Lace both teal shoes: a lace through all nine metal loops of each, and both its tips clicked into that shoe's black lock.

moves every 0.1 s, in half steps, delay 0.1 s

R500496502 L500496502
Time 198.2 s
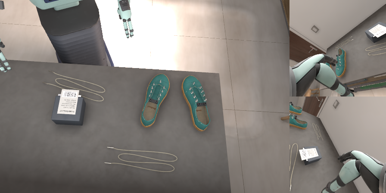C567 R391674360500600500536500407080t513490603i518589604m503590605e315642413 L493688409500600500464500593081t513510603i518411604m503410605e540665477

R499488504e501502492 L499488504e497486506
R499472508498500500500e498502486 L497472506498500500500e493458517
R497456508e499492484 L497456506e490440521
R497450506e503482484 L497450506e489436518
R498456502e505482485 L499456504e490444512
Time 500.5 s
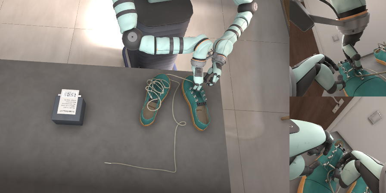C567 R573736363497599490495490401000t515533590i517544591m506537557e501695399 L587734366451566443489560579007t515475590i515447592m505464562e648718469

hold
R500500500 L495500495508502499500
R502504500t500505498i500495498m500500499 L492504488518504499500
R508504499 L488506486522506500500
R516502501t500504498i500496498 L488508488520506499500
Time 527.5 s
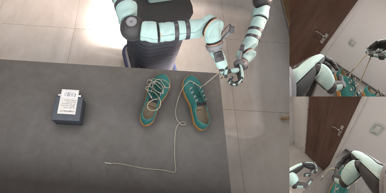C567 R594702366538592500511495401000t515533591i516543592m505538553e500670392 L607725367406499465465512593007t515475590i515446592m506464562e659705469

L485490504502500535500
L487492504503500531500
L491494503503500519500
hold
hold
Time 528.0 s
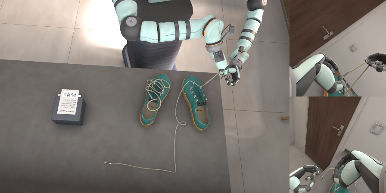C567 R594702366538592500511495401000t515533591i516543592m505538553e500670392 L604723368410476464463500593007t515475590i515446592m506464562e656710470

hold
hold
hold
hold
L486494500498502500500
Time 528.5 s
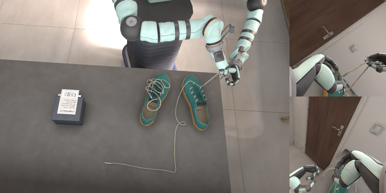C567 R594702366538592500511495401000t515533591i516543592m505538553e500670392 L604723368410476464463500593007t515475590i515446592m506464562e656710470

L476492496
L475492494
L479492494
L486494498
hold
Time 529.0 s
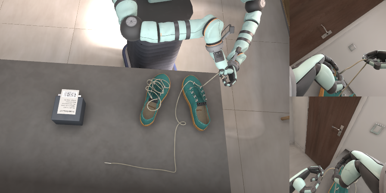C567 R594702366538592500511495401000t515533591i516543592m505538553e500670392 L600722366409476465464500593007t515475590i515446592m506464562e654711468

hold
Lt500498500i500503500
Lt500495500i500505500
L498496502t500496500i500505500
Li501505500
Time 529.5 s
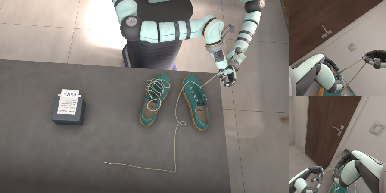C567 R594702366538592500511495401000t515533591i516543592m505538553e500670392 L599722366409476465464500593003t515472590i515450592m506464562e654711468

Lt500498500i501505500
Lt500498500i501505500
Lt500497500i501504499
Lt500496500i500503499
Lt500500499i500501499
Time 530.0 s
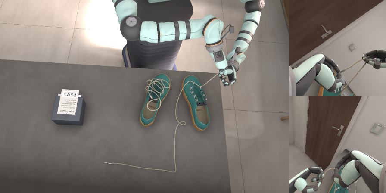C567 R594702366538592500511495401000t515533591i516543592m505538553e500670392 L599722366409476465464500593000t515469591i516456592m506464562e654711468

Lt500498498i500503498m500500499
Lt501495497i501505497m500500497
hold
Lm500500497
Li501505497m500500497
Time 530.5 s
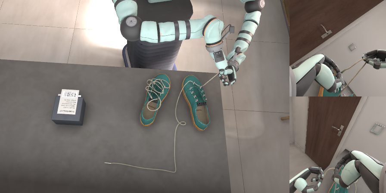C567 R594702366538592500511495401000t515533591i516543592m505538553e500670392 L599722366409476465464500593000t515469591i516457591m506463560e654711468

hold
Rt501509495 Lm500500497
R498496502502500500500t501505496i501496496m500500502 Li500504498
R498496502504500501500t500498498i500504498m500499506 Lt500496498m500500497
Rt500493499i499509499
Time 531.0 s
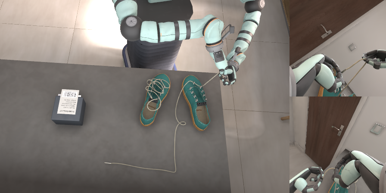C567 R594702366538593501511496401000t515533591i516544592m505538554e500670392 L599722366409476465464500593000t515469591i517457592m506463556e654711468

Rt500492500i499510500 L500494502500500498500m500499498
R494492501t500494501i499507501m500500502 L502484502498498486500
R489488502t500498501i499502501m500499504 L506472501496496475500m500499500
R486484502 L508464501497496469500
R484482501 L508462503498496465500m500500501
